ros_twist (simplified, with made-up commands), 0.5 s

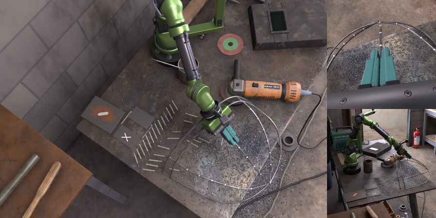R 512 133 182, 59 42 -69, 58 -81 0, 5. Camera 815 -46 1249, -40 -3 -92, 16 98 -10

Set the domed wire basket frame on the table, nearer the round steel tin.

twist: {linear: {x: -0.016, y: 0.021, z: -0.049}, angular: {x: 0.00, y: 0.00, z: 0.01}}
gripper: {position: 0.000}
